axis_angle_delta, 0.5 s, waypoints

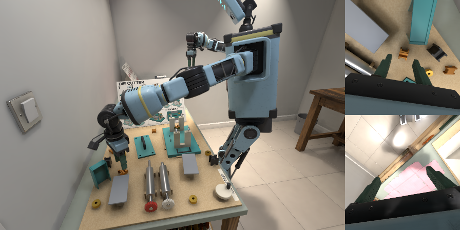R 382 -202 1144, 0 0 -100, 0 100 0, 110. L 428 692 911, -1 0 -100, 88 -48 -1, 51. Base. Camera 39 1080 1359, 34 -83 -43, -93 -36 -3

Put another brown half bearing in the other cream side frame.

right position: 0.0 0.0 0.0
left position: 0.4 -0.2 -4.0; rotation: 0.69 -0.50 0.53 1.0
base: 0.0 0.0 0.0
